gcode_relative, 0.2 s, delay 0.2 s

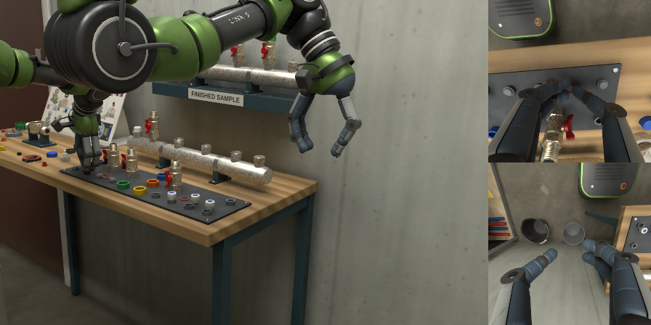R 378 -335 195, 0 0 -100, -8 100 0, 37, tips 0 -28 146, 12 27 147, -12 27 147. L 371 334 25, 0 0 -100, 16 99 0, 2, tips 0 12 145, 12 -7 146, -12 -7 146. Base. Camera -298 -688 375, 77 58 -28, 61 -79 3

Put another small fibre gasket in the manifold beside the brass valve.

T2 G91 G1 X0.0 Y-0.2 Z20.3 A0.0 B0.0 C0.0 S0.0
T2 M100 (thumb) 0.0 1.3 0.3
T2 M100 (index) 0.0 -0.9 0.2
